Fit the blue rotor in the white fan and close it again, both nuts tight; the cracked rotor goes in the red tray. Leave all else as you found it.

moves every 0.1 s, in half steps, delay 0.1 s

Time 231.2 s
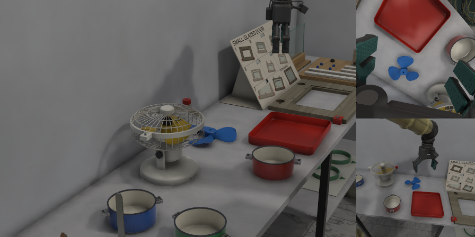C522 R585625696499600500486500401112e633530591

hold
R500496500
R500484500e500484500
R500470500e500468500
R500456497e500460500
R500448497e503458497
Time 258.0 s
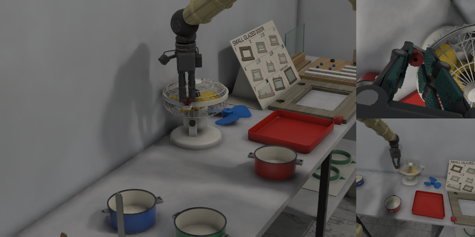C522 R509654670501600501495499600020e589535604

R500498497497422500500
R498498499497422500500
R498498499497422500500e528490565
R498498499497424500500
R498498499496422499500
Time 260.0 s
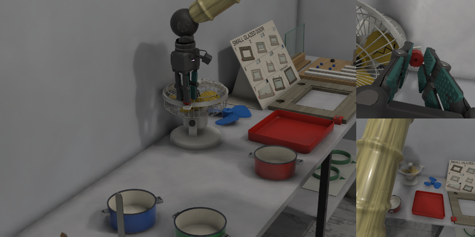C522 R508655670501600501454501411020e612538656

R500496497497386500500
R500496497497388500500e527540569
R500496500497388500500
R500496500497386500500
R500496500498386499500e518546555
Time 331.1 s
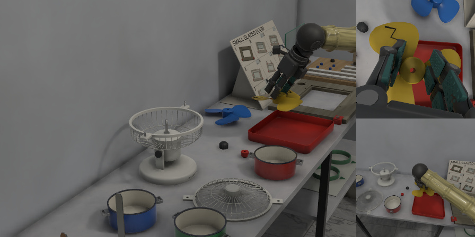C522 R590665700466586537574500567042e722641712

R560558534501506498500
R538548522
R520534510
R508516503
hold
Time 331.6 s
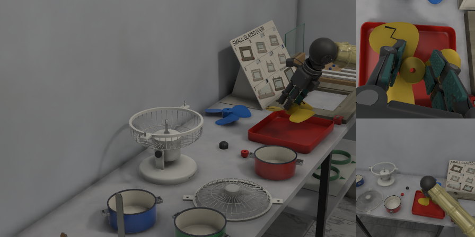C522 R599676705467586539576500565042e732656705

hold
hold
hold
R504514498
R511530499
R520552500e527542475
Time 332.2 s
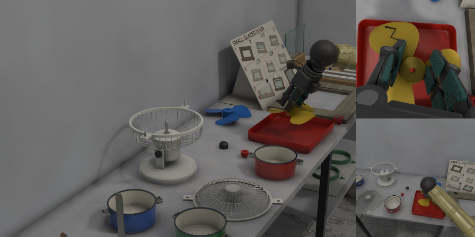C522 R600679705468586539576500565042e733657705

R520566500
R513560500
R506544499
R501530498
R498522499e504510495
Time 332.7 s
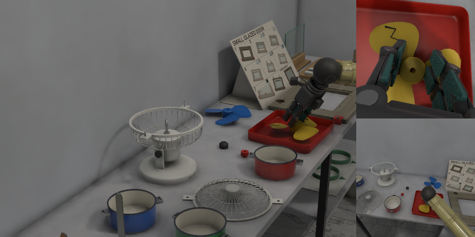C522 R603693706468586539576500565042e739665699

R500512500
R500502500500500500514
hold
R500498497
hold
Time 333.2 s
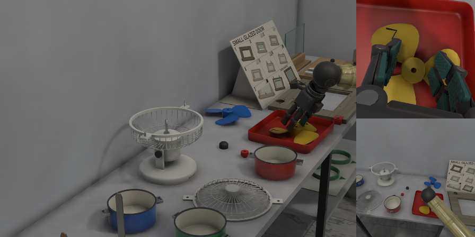C522 R603695706468586539576500565056e739666699

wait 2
R498486499
R497470500
R489448507500504500500
R478432518500508500500e461462531
R459434537500516500500
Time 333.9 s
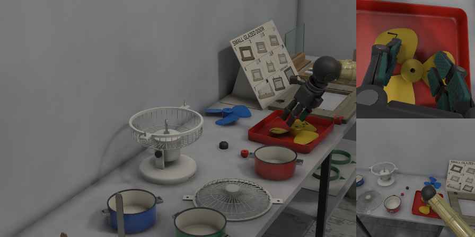C522 R602689706468586539577500564056e737663701

R441446553500520500500
R431462563500522497500
R428474563501524498500
R427484562502524501500
R425492564502522501500
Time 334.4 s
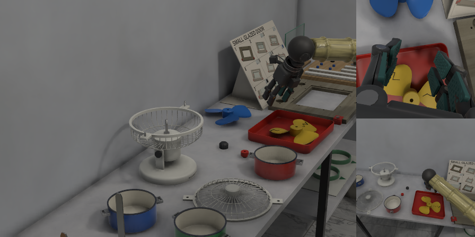C522 R585676723478587545589499546056e714628715

R423496564502522501500
R423502564503522502500
R423508567503522502500
R426514566503522502500
R428518563503520502500e396452493
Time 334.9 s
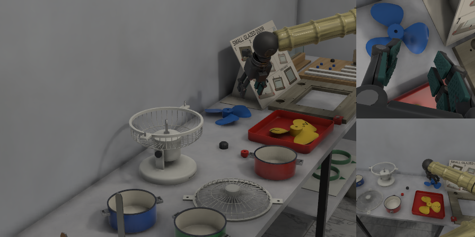C522 R566676740487586550596499528056e691602717

R434522555503516502500
R455524539503510502500
R476520522
R491512508
R499504502
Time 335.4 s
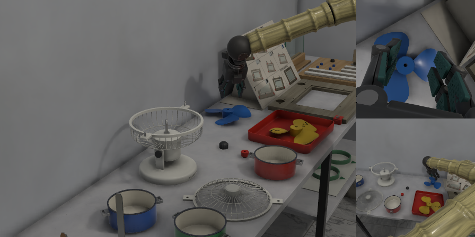C522 R551681753493584553599499515056e669593715

hold
hold
R498510499500498500496
R496524502500496500500
R495542504500494500500e492518504
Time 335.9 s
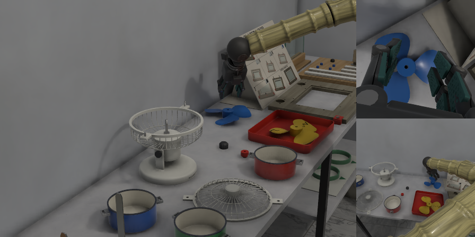C522 R551683753492584553599500516052e668594715

R495552504500492500500
R496548502
R498536499
R500524497
R500512497
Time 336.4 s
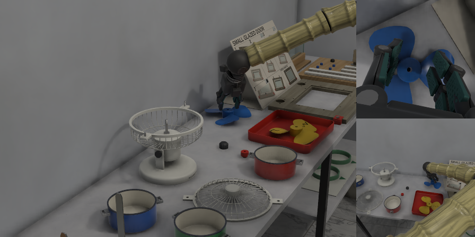C522 R550695754490584553598499520052e665597716

R498504496
R500502497
hold
R501498498500498500483
hold
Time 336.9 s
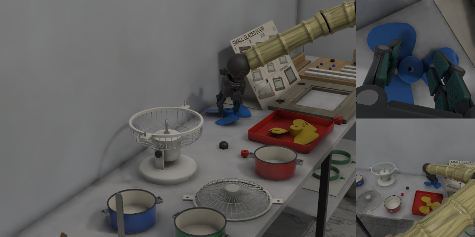C522 R549697754489584553598500520052e664598715

hold
hold
hold
R498490499
R498478499500502500490
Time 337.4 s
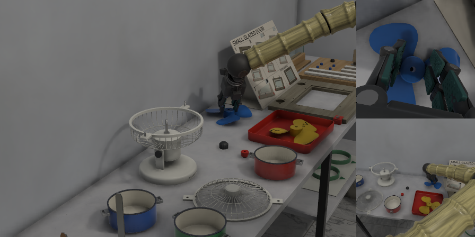C522 R549697754489584552598500521042e664598716

R501464498e510496500
R501456498e516492499
R501462498e511490499
R498472499e506494499
R498486499
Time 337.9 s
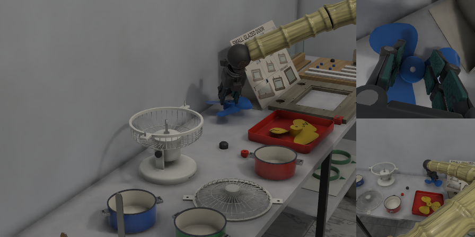C522 R549688754489585552598500520042e667596715

hold
hold
R500498497
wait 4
R500496497
hold
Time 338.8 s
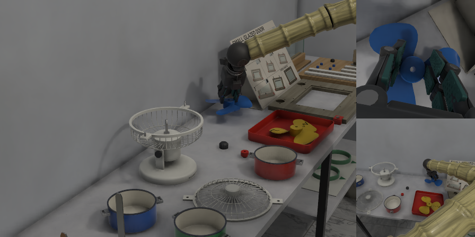C522 R549687754489584552598500520042e667595715

hold
hold
R500484497
R498466496500498500500
R494440485500496500500
R486418472498492499500e514478495
